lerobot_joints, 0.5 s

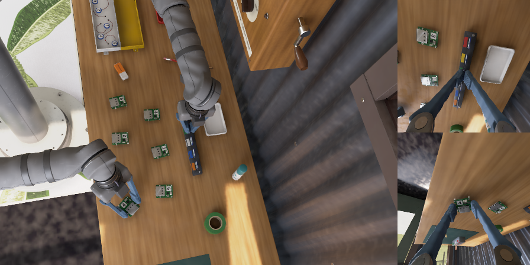R joints 55 13 -65 72 62 -93 80, 677 -51 28, 41 0 -91, 0 100 0, 38. L joints 70 29 -80 60 105 -99 23, 655 249 45, 0 0 -100, 62 78 0, 1. Camera 842 -194 1165, -13 37 -92, 77 63 14
{"right_j1.pos": 55.1, "right_j2.pos": 12.6, "right_j3.pos": -65.0, "right_j4.pos": 72.0, "right_j5.pos": 61.7, "right_j6.pos": -92.7, "right_j7.pos": 79.9, "right_grip.pos": 31, "left_j1.pos": 70.5, "left_j2.pos": 28.8, "left_j3.pos": -79.9, "left_j4.pos": 60.1, "left_j5.pos": 105.2, "left_j6.pos": -98.9, "left_j7.pos": 22.6, "left_grip.pos": 1}

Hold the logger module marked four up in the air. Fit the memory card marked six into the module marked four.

{"right_j1.pos": 52.6, "right_j2.pos": 20.7, "right_j3.pos": -65.5, "right_j4.pos": 90.0, "right_j5.pos": 57.5, "right_j6.pos": -90.6, "right_j7.pos": 78.8, "right_grip.pos": 23, "left_j1.pos": 73.6, "left_j2.pos": 29.5, "left_j3.pos": -77.6, "left_j4.pos": 64.5, "left_j5.pos": 116.4, "left_j6.pos": -105.4, "left_j7.pos": 26.7, "left_grip.pos": 0}
